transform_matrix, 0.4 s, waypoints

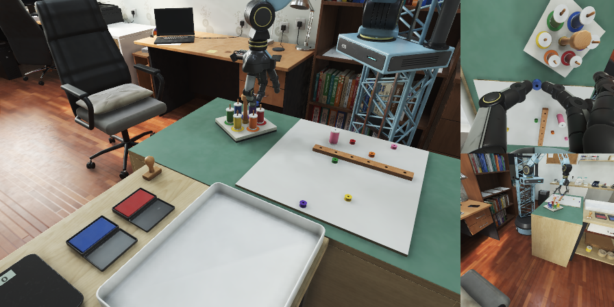R 691 238 958, 0 0 -100, -73 -69 0, 16, tips 0 -21 175, 30 110 168, 0 18 177, -30 110 167. Base. Camera 1014 1182 1390, -19 -81 -56, -97 24 -2
matrix: 0.687 -0.727 0.003 0.691 -0.727 -0.687 0.002 0.238 0.000 -0.004 -1.000 0.958; gripper: 0.016; thumb: 0.000 -0.021 0.175; index: 0.030 0.110 0.168; middle: 0.000 0.018 0.177; ring: -0.030 0.110 0.167
base: 0.000 0.000 0.000

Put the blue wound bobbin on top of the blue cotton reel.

matrix: 0.288 -0.958 -0.001 0.705 -0.958 -0.288 -0.004 0.101 0.003 0.002 -1.000 0.986; gripper: 0.002; thumb: 0.000 -0.020 0.175; index: 0.030 0.111 0.167; middle: 0.000 0.015 0.176; ring: -0.030 0.111 0.167
